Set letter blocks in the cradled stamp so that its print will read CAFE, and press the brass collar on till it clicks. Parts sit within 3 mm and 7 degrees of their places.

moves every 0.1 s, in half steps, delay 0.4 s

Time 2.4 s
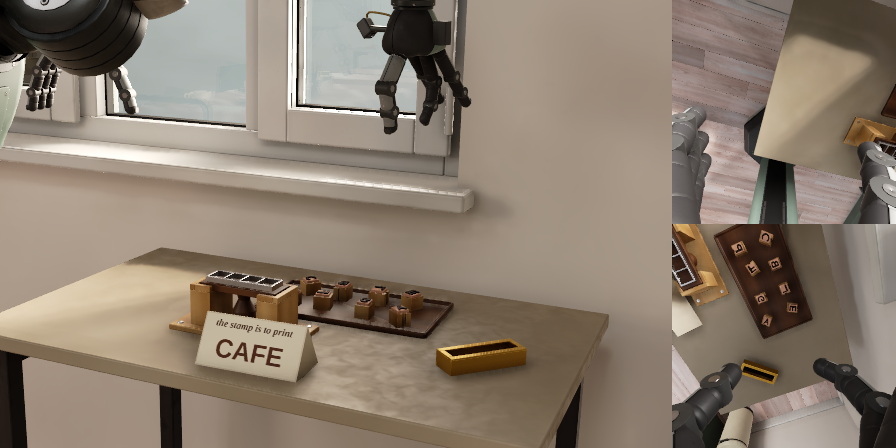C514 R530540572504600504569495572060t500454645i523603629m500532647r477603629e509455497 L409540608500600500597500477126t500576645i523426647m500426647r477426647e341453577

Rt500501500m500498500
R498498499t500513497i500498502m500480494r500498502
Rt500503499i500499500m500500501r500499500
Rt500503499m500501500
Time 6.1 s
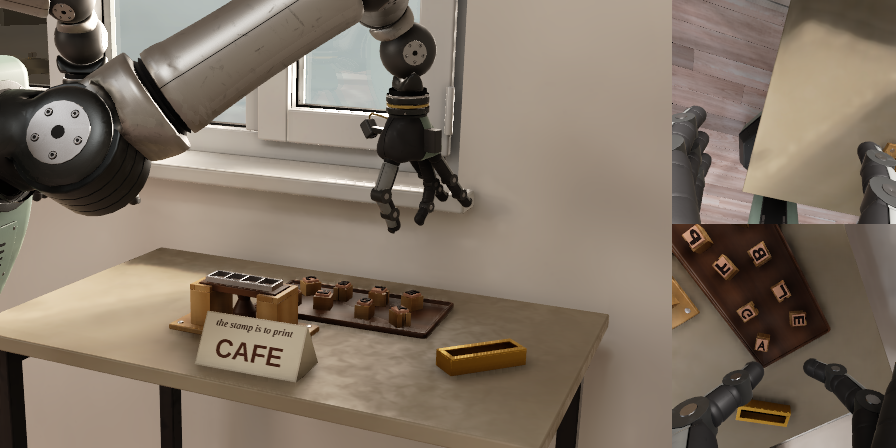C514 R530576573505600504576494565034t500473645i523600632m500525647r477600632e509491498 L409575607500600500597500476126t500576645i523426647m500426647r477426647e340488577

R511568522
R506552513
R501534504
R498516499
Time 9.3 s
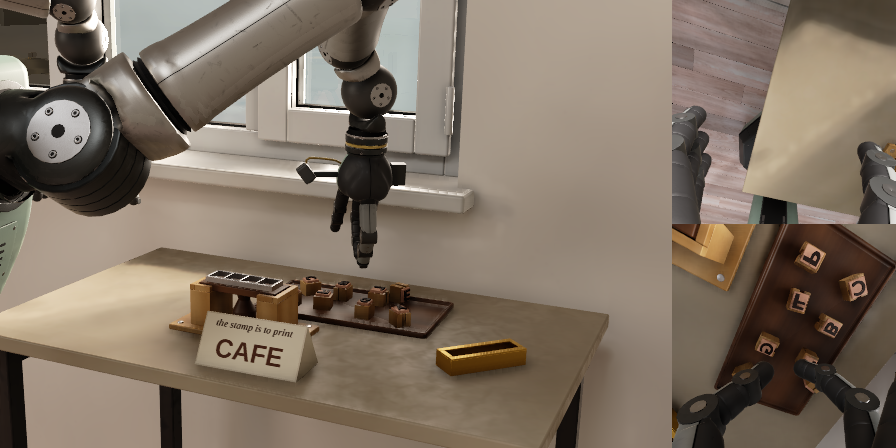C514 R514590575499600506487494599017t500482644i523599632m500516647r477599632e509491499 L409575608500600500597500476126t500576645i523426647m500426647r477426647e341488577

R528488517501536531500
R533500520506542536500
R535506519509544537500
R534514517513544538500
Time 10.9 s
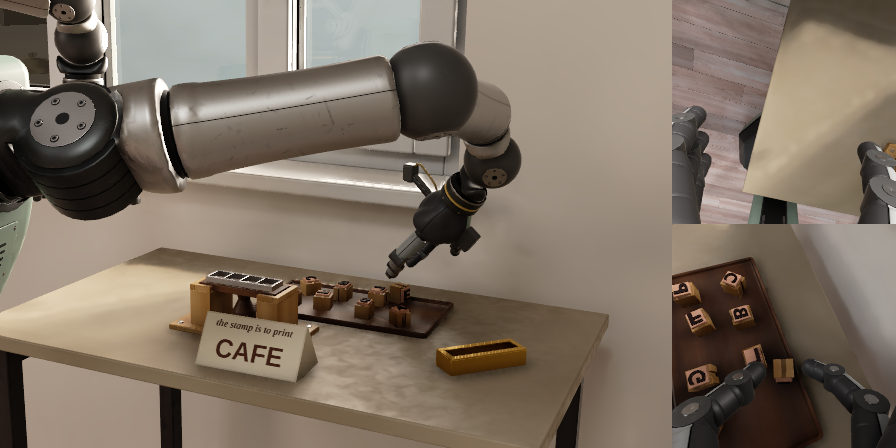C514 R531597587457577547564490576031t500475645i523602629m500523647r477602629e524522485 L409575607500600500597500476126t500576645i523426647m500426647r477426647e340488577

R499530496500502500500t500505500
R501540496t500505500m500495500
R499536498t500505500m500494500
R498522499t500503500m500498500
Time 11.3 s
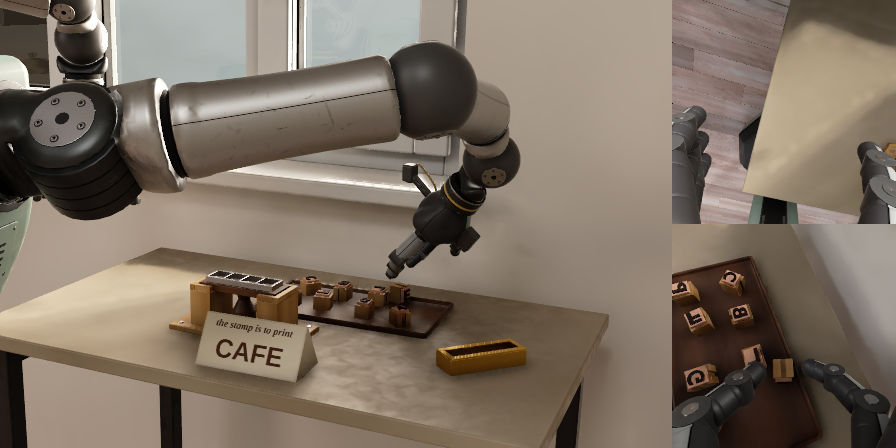C514 R531598587458577547564489576031t500475645i523602629m500523647r477602629e524522485 L409575607500600500597500476126t500576645i523426647m500426647r477426647e340488577

Rt500505498i500499501m500492497r500499501
Rt500510496i500496504m500484493r500496504
Rt500516493i500494505m500476488r500494505
Rt500515494i500494505m500477490r500494505
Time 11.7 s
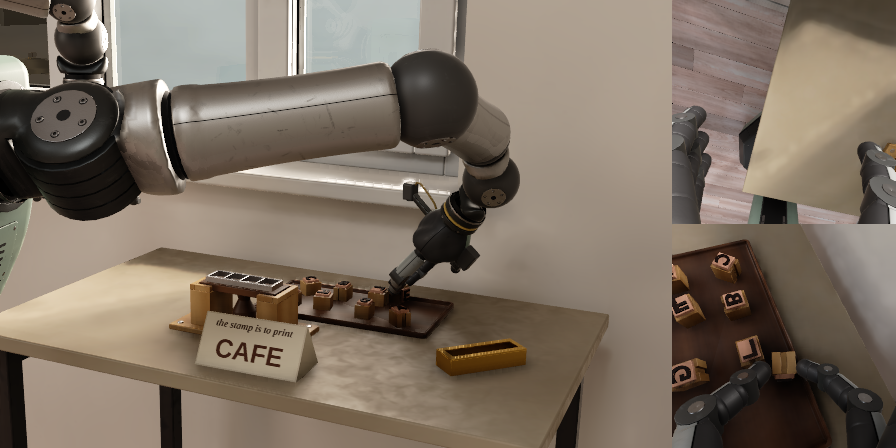C514 R531605587458577547565490575020t500480645i523602629m500518647r477602629e524524486 L409575607500600500597500476126t500576645i523426647m500426647r477426647e340488577

Rt500515494i500494505r500494505
R498480499i500494505r500494505
R498454499i500493505r500493505
R497426497496496495500
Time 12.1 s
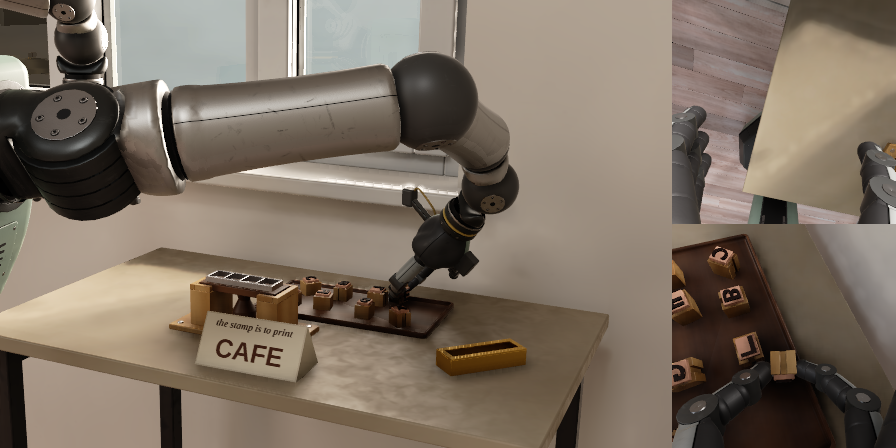C514 R531606587458577547565490575016t500482644i523600632m500516646r477600632e524525486 L409575607500600500597500476126t500576645i523426647m500426647r477426647e340488577

R496406495493492490500
R496420495486488479500i500496502r500496502
R498456492479484471500i500495503r500495503
R498484492475482466500
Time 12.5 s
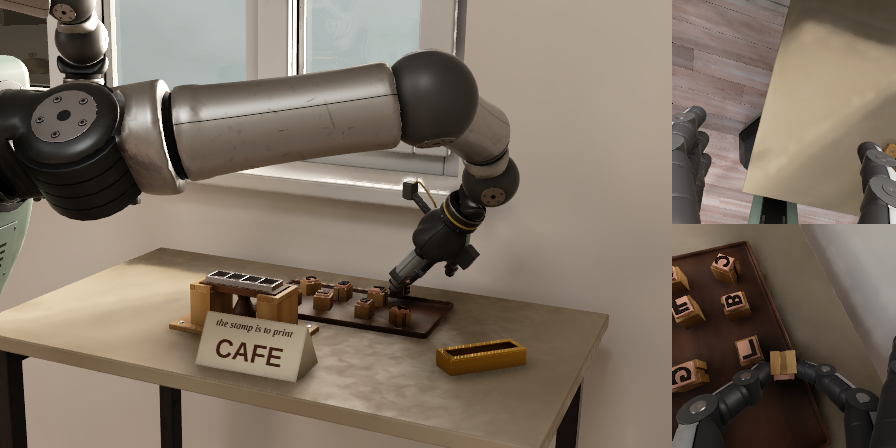C514 R531602587458577547565490575016t500482644i523592638m500516646r477592638e524523485 L409575607500600500597500476126t500576645i523426647m500426647r477426647e340488577

R498494492477480463500i500495503r500495503
R495498491478480461500
R495500489480480460500
R495506489482482461500
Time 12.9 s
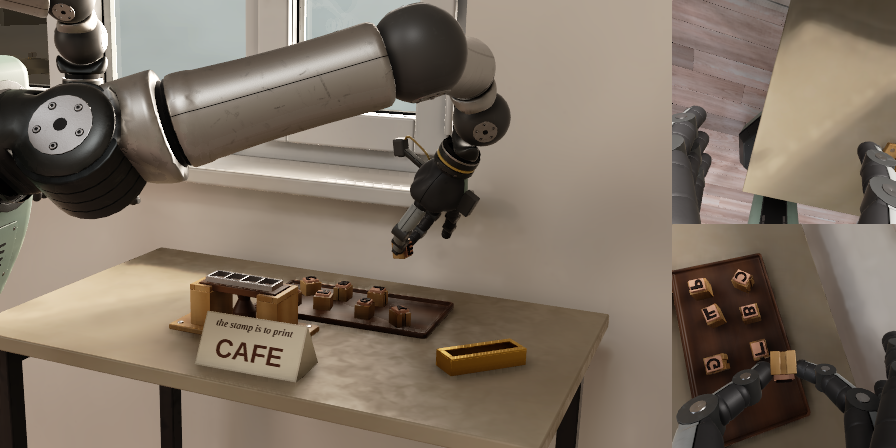C514 R531588585466587536557488581016t500482644i523587641m500516646r477587641e521511490 L409575607500600500597500476126t500576645i523426647m500426647r477426647e340488577

R497512488484482459500
R497522488486480458500
R495528489488480460500
R495534489490482459500
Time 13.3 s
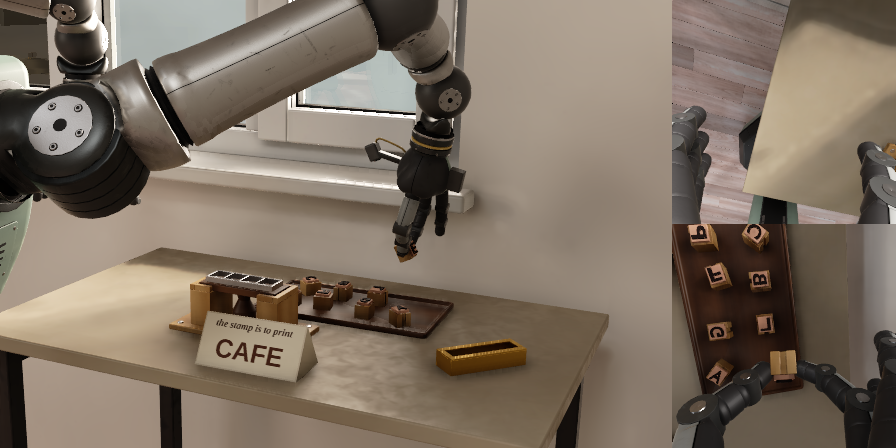C514 R532588583489598518541488590016t500482644i523582644m500516646r477582644e514499500 L409575607500600500597500476126t500576645i523426647m500426647r477426647e340488577

R496536487491482457500e486500537
R496536487494480458500e497516532
R496536487495482460500e505530530
R497534488497486468500e503530532
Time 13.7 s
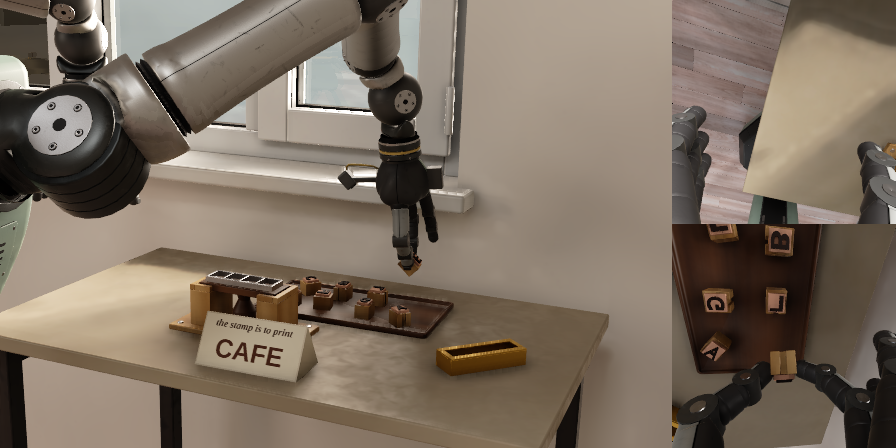C514 R532593581517598507524489596016t500482644i523582644m500516646r477582644e509493506 L409575607500600500597500476126t500576645i523426647m500426647r477426647e340488577

R498530494500490477500e496520530
R497520497500494487500e495512524
hold
hold
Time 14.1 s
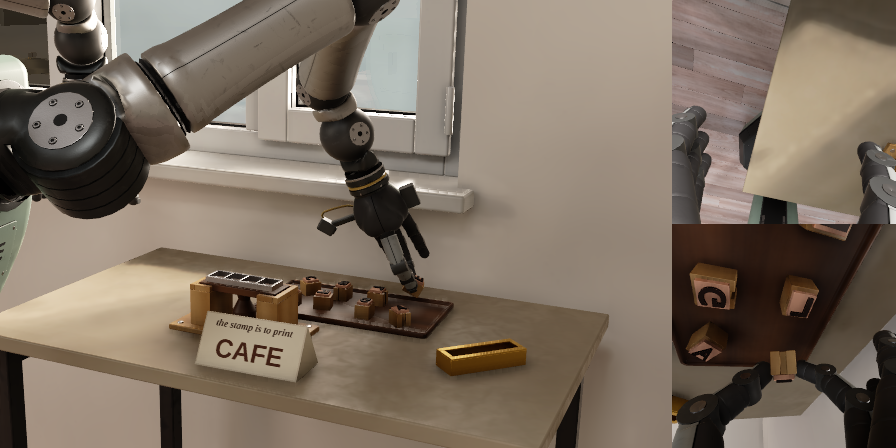C514 R532601579546589507507489599016t500482644i523582644m500516646r477582644e507496512 L409575607500600500597500476126t500576645i523426647m500426647r477426647e341488577

hold
hold
hold
Rt500510496m500485494
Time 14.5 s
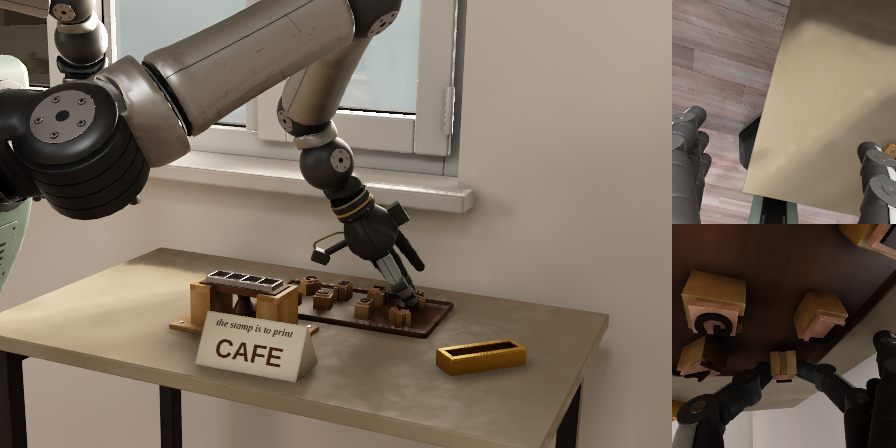C514 R532605578554583509500489599016t500482644i523582644m500516646r477582644e507498516 L409575607500600500597500476126t500576645i523426647m500426647r477426647e341487577

Rt500502499m500496499
Rt500499500m500501500
hold
Rt500499500
Rt500499500m500500499
Rt500496500m500503500
Rt500492500i500508495m500508500r500509495
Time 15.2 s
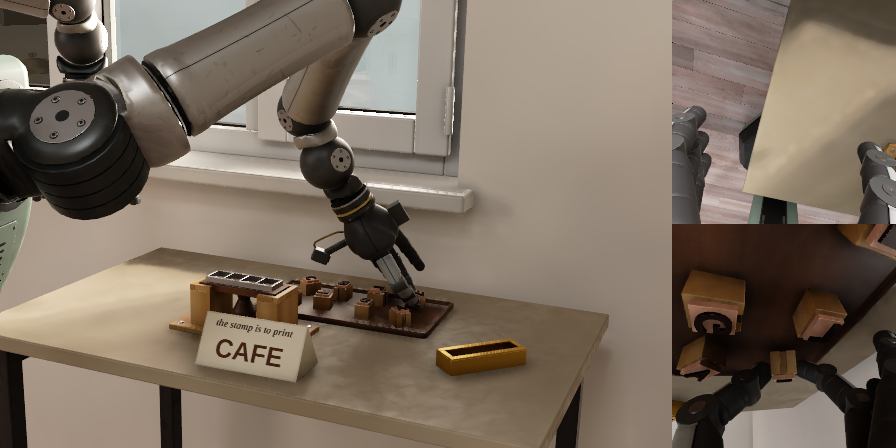C514 R532605578554584509501489599019t500481644i523582644m500517646r477582644e507498516 L409575607500600500597500476126t500576645i523426647m500426647r477426647e341488577

Ri500514491r500514491
Rt500496500i500515489m500505500r500514490
Ri500511492r500508494
Ri500508493r500506495
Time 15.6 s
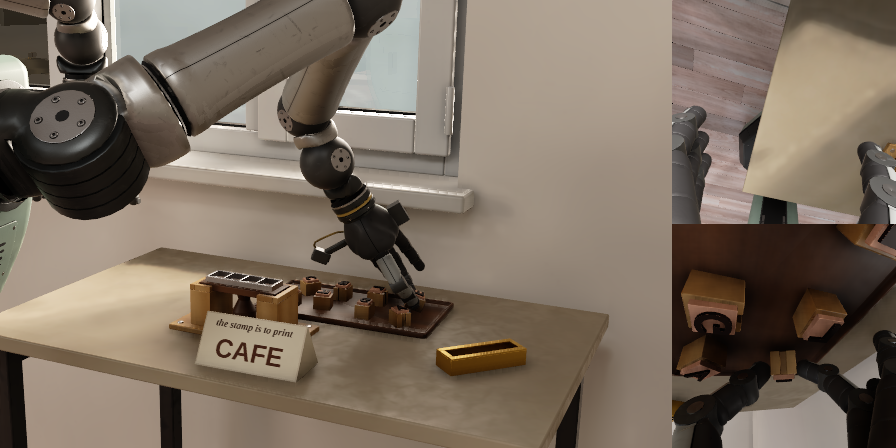C514 R532605578554584509501489599022t500479645i523582644m500518646r477582644e507498516 L409575607500600500597500476126t500576645i523426647m500426647r477426647e341488577

Ri500506495
hold
Rr500503498
Rr500504497
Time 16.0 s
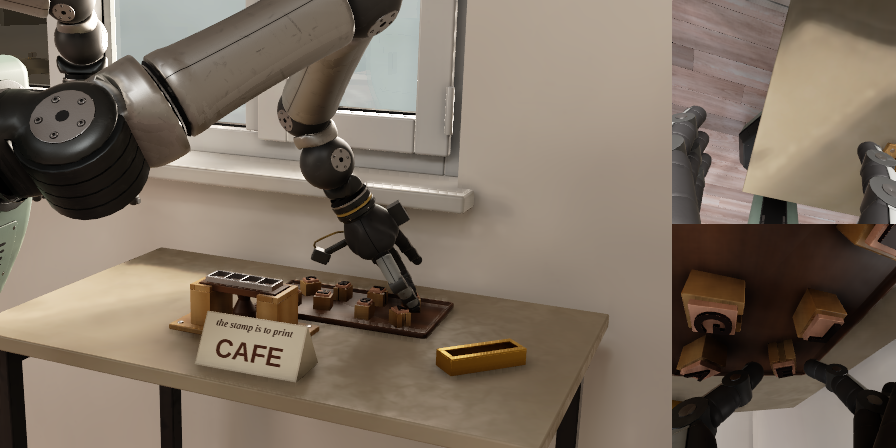C514 R532605578554584509501489599035t500473645i523596634m500525646r477593637e507498516 L409575607500600500597500476126t500576645i523426647m500426647r477426647e341488577

hold
Rr500505496
R498490499r500504496
R498468499
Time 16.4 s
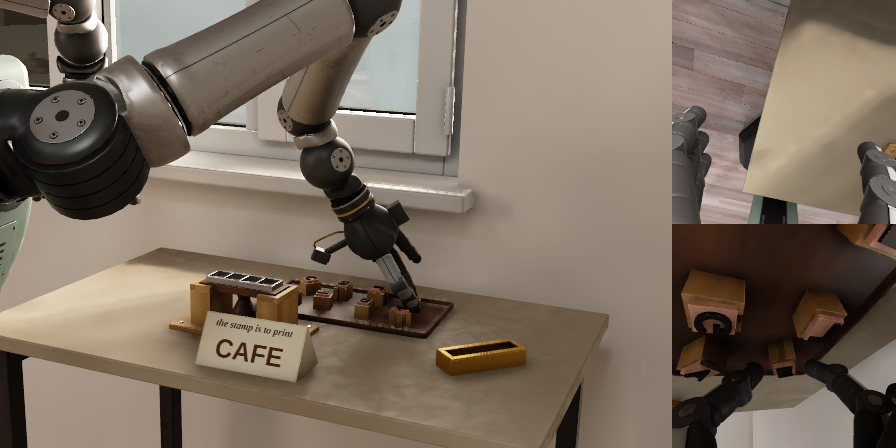C514 R532605578554584509501489599035t500473645i523602630m500525646r477596635e507498516 L409575607500600500597500476126t500576645i523426647m500426647r477426647e341488577

R499452498500496500500r500503497
R499458496499486504500r500502498
R499474496499470511500
R501486496495450518500
R503492495492434521500
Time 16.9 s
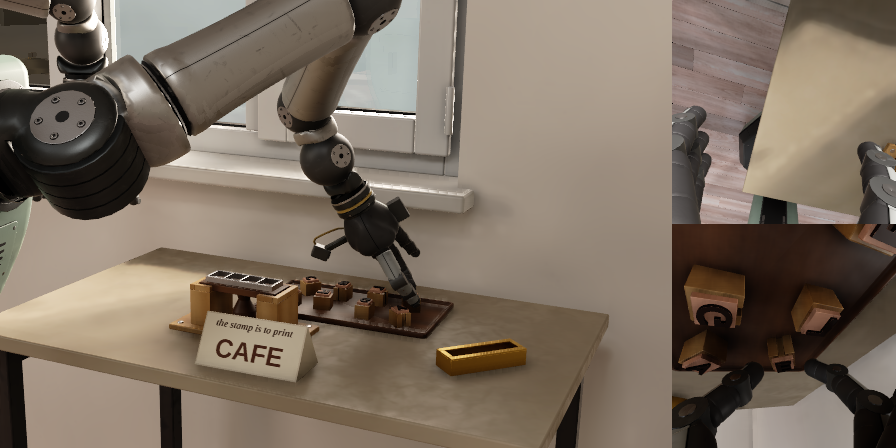C514 R533603578554584509500489599035t500473645i523602630m500525646r477599632e507497515 L409575608500600500597500476126t500576645i523426647m500426647r477426647e341488577

R503494497490426522500r500502498
R502494499488422522500
R502496499483420522500
R502496499480420518500
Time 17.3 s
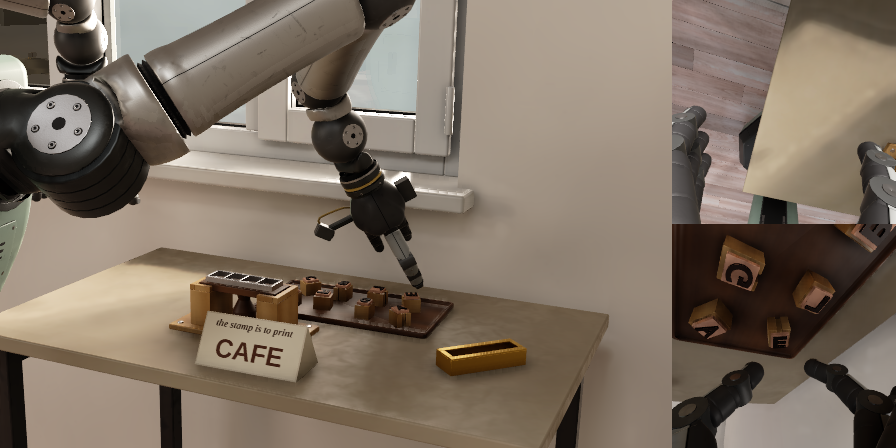C514 R532597578544588518479491597035t500473645i523602629m500525646r477598633e512496502 L409575607500600500597500476126t500576645i523426647m500426647r477426647e341488577

R501498502477422513500
R501498502476424509500
R498500501475426507500
R498500501478434504500
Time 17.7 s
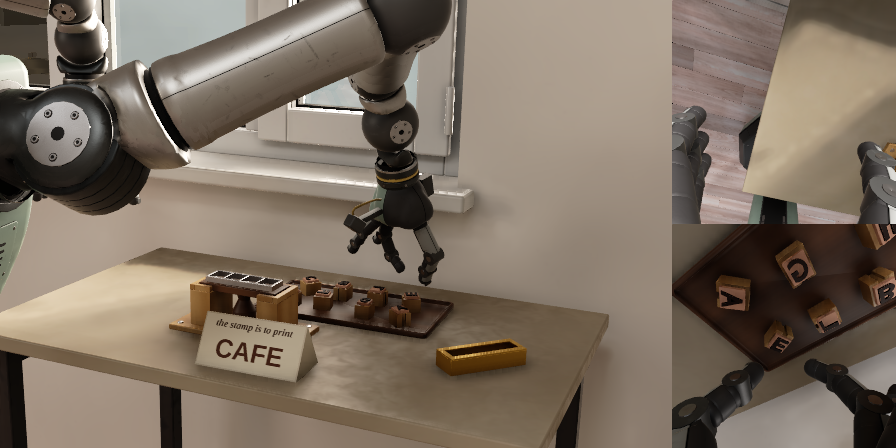C514 R533596578515595526432491572035t500473645i523602629m500526646r477596635e517501489 L409575607500600500597500476126t500576645i523426647m500426647r477426647e340488577

R498504501484450501500
R498506499489468499500r500504497
R498504499494486500500
Rr500504496
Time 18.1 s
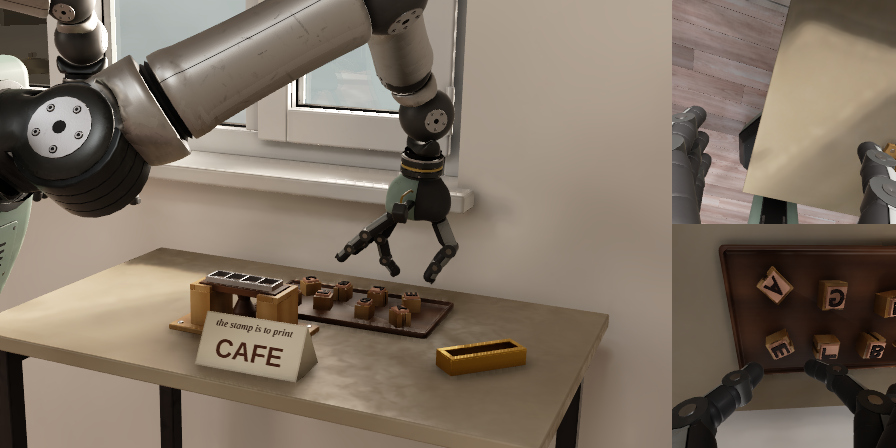C514 R533597578496599511404493526035t500473645i523602629m500526646r477596635e511496502 L409575608500600500597500476126t500576645i523426647m500426647r477426647e340488577

Rr500504496
R497496497r500504496
R497502497t500502500m500498500
R499518498502498499500t500504500m500496500
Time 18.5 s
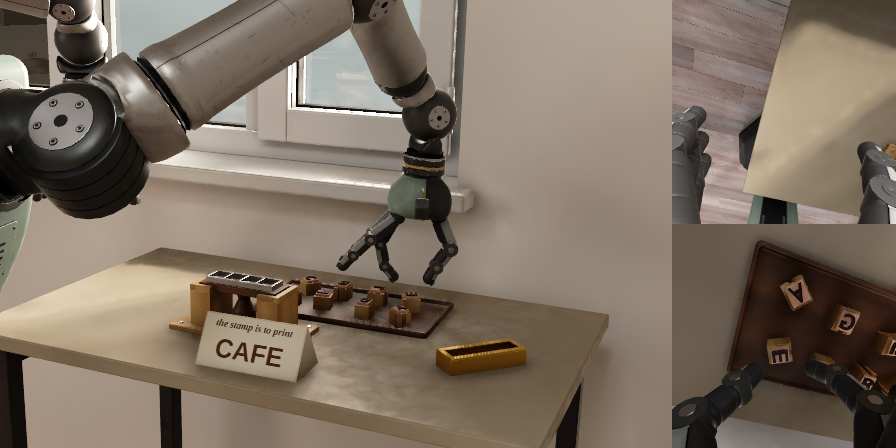C514 R533598578494600500400494500035t500473645i523602629m500526646r477598634e506494512 L409575607500600500597500476126t500576645i523426647m500426647r477426647e340488577

R501532498500494500500t500504500
R501534498500496500500t500504500m500496500
R499530498t500504500m500496500
Rt500504500m500496500
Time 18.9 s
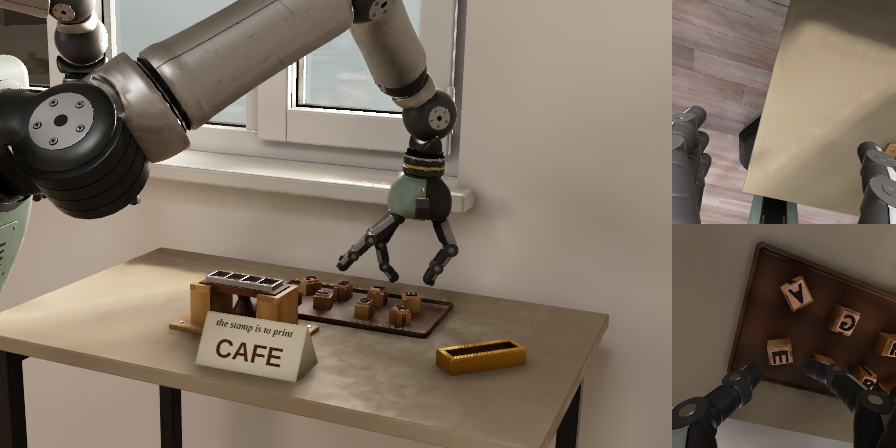C514 R533598578494600500400494501034t500473645i523602629m500525646r477598633e507494512 L409575607500600500597500476126t500576645i523426647m500426647r477426647e340487577

R498502499t500504500m500496500
Rt500503499i500500501m500494498r500504497
Rt500509497i500496504m500485494r500501499
Rt500514494i500494505m500477490r500497502
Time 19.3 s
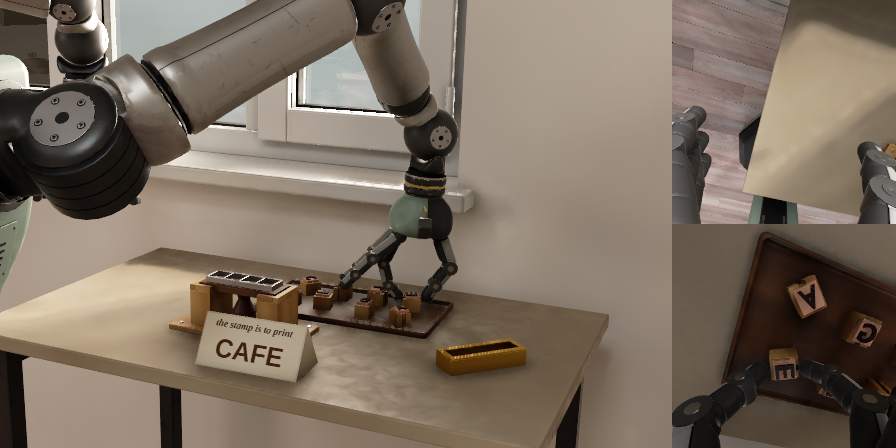C514 R534606578494600500400494498025t500478645i523602629m500521646r477598633e508498514 L409575608500600500597500476126t500576645i523426647m500426647r477426647e340488577

R495490497t500514494i500492506r500493505
R489468497500496500500t500515494i500493505m500478491r500494505
R473448493500488500500i500493505r500493505
R437436483500472500500i500493504r500493504e486460473
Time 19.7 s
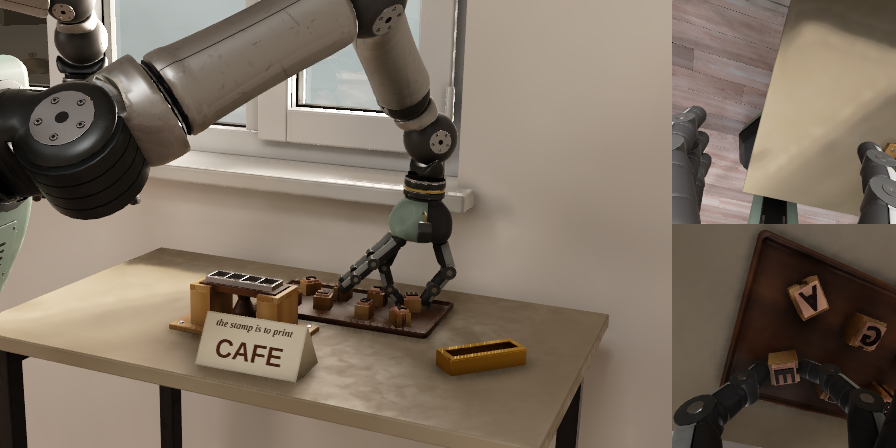C514 R534606578494600500400494498021t500479645i523602630m500519646r477600632e508498514 L409575607500600500597500476126t500576645i523426647m500426647r477426647e340488577

R405434476500458500500i500493504r500494504e489460462
R392434473500452500500i500493504r500493504e493468460
R388436472500448500500i500493504r500493504e488468466
R383444472500446500500i500493504r500495503e488474474
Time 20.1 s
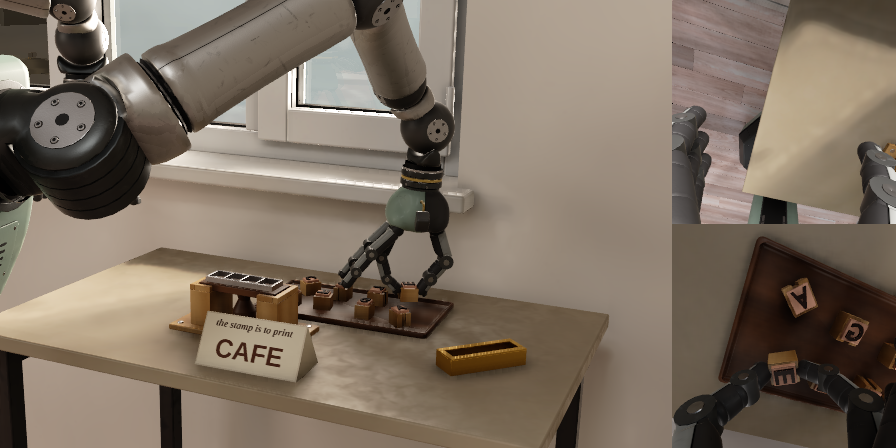C514 R531601577494600500400494494020t500480644i523593637m500518646r477593637e507494512 L409575607500600500597500476126t500576645i523426647m500426647r477426647e340488577

R381456472498446501500i500493503r500496502e489482484
R376472469498442501500e490486495
R374486468498440501500e495494506
R379496471501444502500e492494515
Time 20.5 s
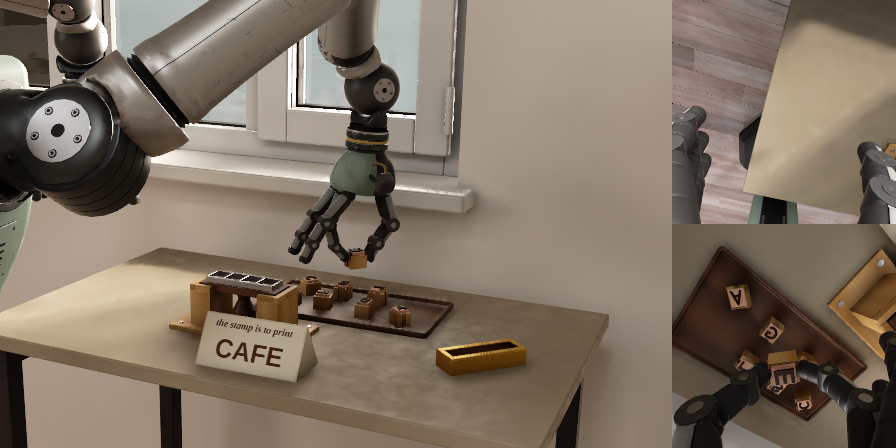C514 R509587572494600498408494461020t500480644i523584642m500518646r477584642e505486502 L409575607500600500597500476126t500576645i523426647m500426647r477426647e340488577

R388502472501450502500r500498501e492500523
R414506477498462501500e497508526
R446508487499476502500
R475506493499488502500
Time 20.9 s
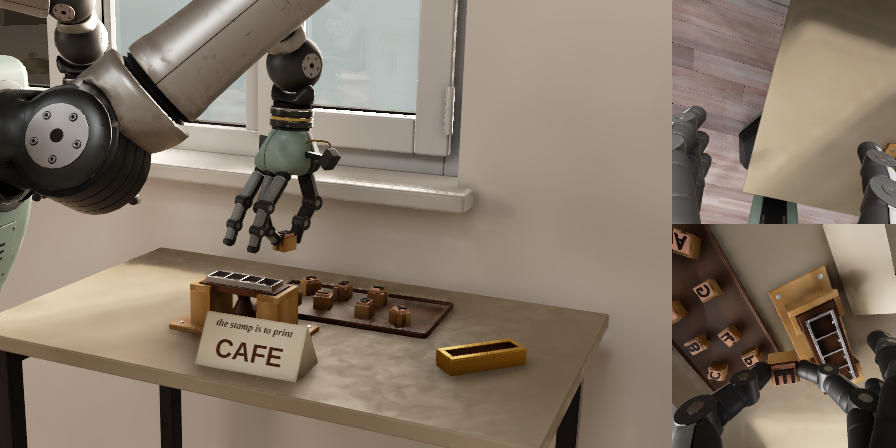C514 R484581566496600496433494426020t500480644i523577645m500518646r477581644e503483499 L409575607500600500597500476126t500576645i523426647m500426647r477426647e341488577

R493500498
hold
hold
R499506502500506500500
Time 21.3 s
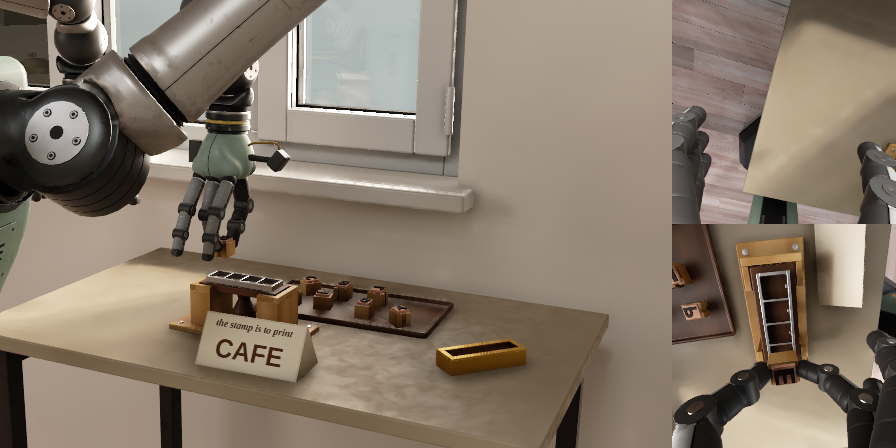C514 R466582561498600494457494410020t500480644i523577645m500518646r477579645e502483503 L409575607500600500597500476126t500576645i523426647m500426647r477426647e341488577

R499514504500510500500
R501518504500508500500
R500520500
R498518499
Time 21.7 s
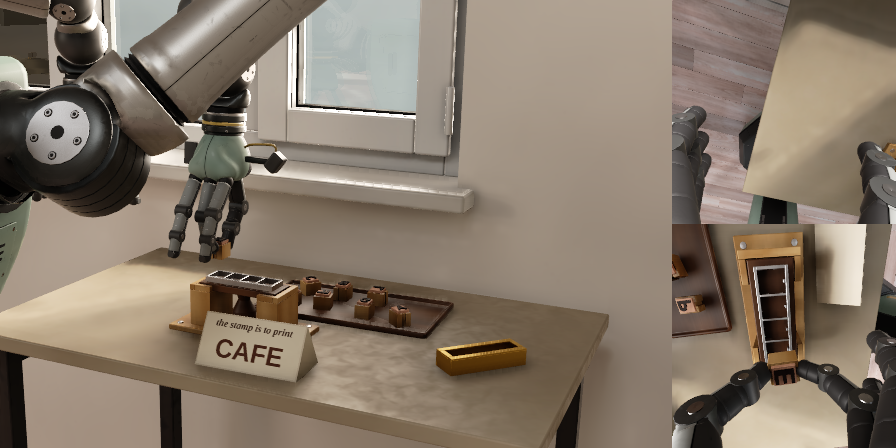C514 R465582561497600494458493410020t500480644i523577645m500518646r477579645e502483503 L409575607500600500597500476126t500576645i523426647m500426647r477426647e341488577

R498514499502500499500
R498512499
R497510497
R498506499
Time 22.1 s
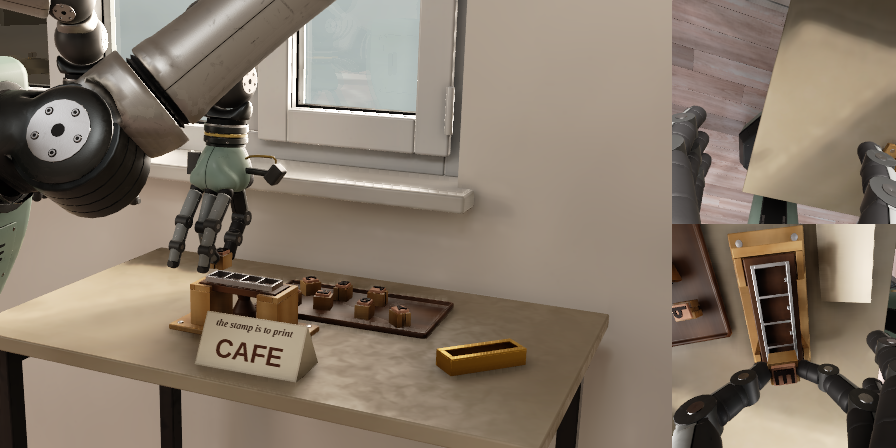C514 R465587562497600494454493412020t500480644i523577645m500518646r477579645e502485505 L409575607500600500597500476126t500576645i523426647m500426647r477426647e341488577

hold
hold
hold
Rt500508497m500489496
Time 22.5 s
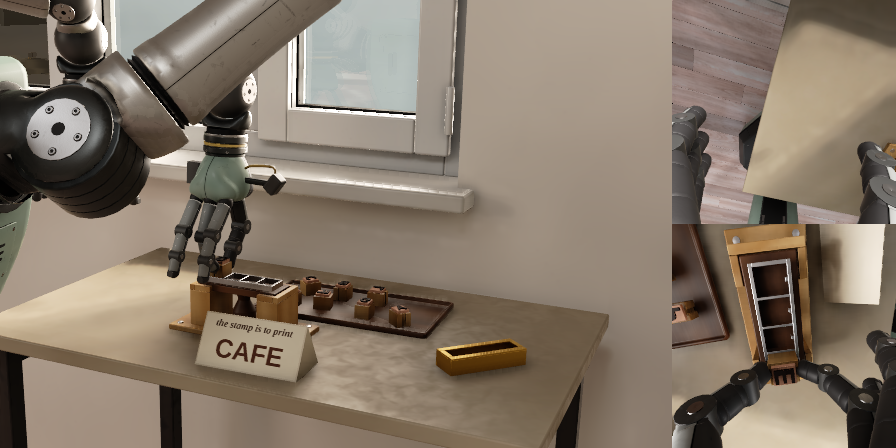C514 R465590562497600495454494412020t500480644i523577645m500518646r477579645e503486506 L409575607500600500597500476126t500576645i523426647m500426647r477426647e341488577

Rt500499500m500499500
R499500498m500501500
Rt500499500
hold
Rt500499500i500502499m500501500r500502499
Rt500497500m500502500
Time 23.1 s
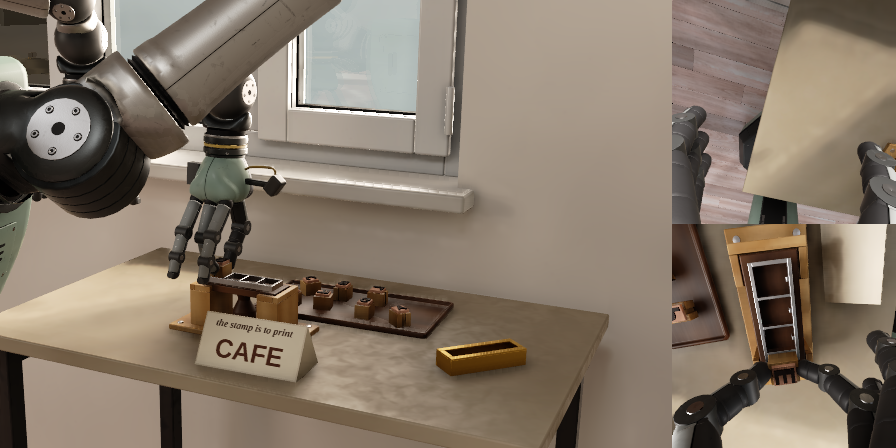C514 R465590562497600495454494411021t500480644i523577645m500519646r477579645e503486507 L409575607500600500597500476126t500576645i523426647m500426647r477426647e341488577

R498494499
R498472499t500498500i500502499r500502499
R500452500500502500500i500513494m500502500r500512493
R512454505498516501500t500499500i500516491r500514492
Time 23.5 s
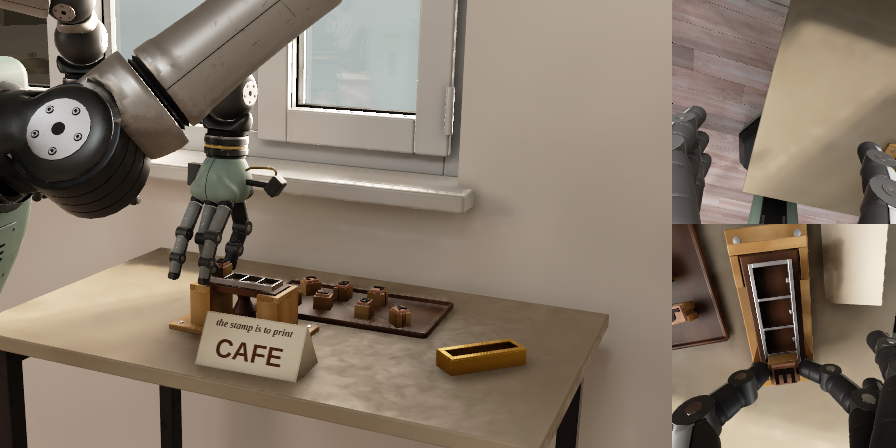C514 R465590562497600495454494411024t500478644i523578645m500520646r477579645e503486506 L409575607500600500597500476126t500576645i523426647m500426647r477426647e341488577

R531470514498536501500i500513492r500513491
R560486528496564501500i500510492r500510492
R583500540497586503500i500509493r500504496e524530503
R595522545497596503500r500505496e532544509
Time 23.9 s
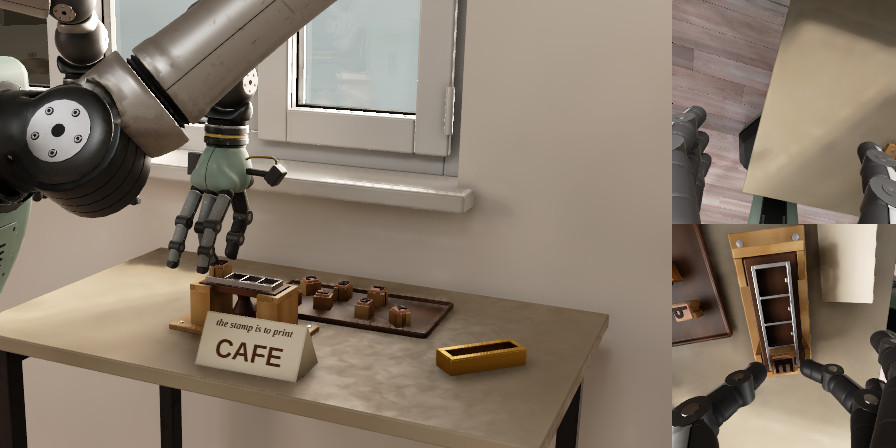C514 R466585562497600495453494412028t500476644i523582643m500522646r477583643e502484504 L409575607500600500597500476126t500576645i523426647m500426647r477426647e341488577

R593544541497596503500i500504496
R586558537499590502500i500502498
R575562534501580502500r500504497
R555552525501560502500r500504497
